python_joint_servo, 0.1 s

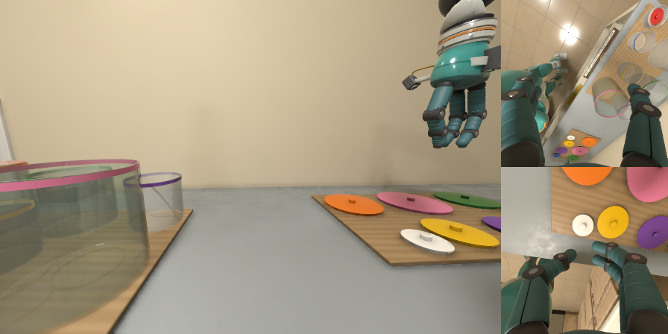R joints 78 135 -69 118 -64 87 -68, 228 -525 1080, -2 -1 -100, -31 -95 2, 22, tips 0 -21 146, 12 19 146, -12 19 147. L joints 134 79 -83 94 -55 113 44, 385 265 1273, 1 0 -100, 100 -8 1, 126, tips 0 75 145, 12 -74 147, -12 -74 147. Torso joints 474. Base. Head -35 10. Camera 182 -56 1084, 81 -57 -17, -57 -82 0
right.servo_j([1.365, 2.364, -1.201, 2.061, -1.116, 1.517, -1.191])
right.gripper.move(0.022)
right.move_thumb(0.000, -0.021, 0.146)
right.move_index(0.012, 0.019, 0.146)
right.move_middle(-0.012, 0.019, 0.147)
left.servo_j([2.337, 1.382, -1.444, 1.634, -0.966, 1.969, 0.776])
left.gripper.move(0.126)
left.move_thumb(0.000, 0.075, 0.145)
left.move_index(0.012, -0.074, 0.147)
left.move_middle(-0.012, -0.074, 0.147)
torso.move(0.474)
base.move(0.000, 0.000, 0.000)
head.move(-0.612, 0.176)

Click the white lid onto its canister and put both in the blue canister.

right.servo_j([1.365, 2.365, -1.202, 2.061, -1.117, 1.517, -1.193])
right.move_index(0.012, 0.019, 0.147)
left.servo_j([2.339, 1.383, -1.442, 1.637, -0.964, 1.968, 0.780])
base.move(0.001, 0.001, 0.001)
head.move(-0.611, 0.176)
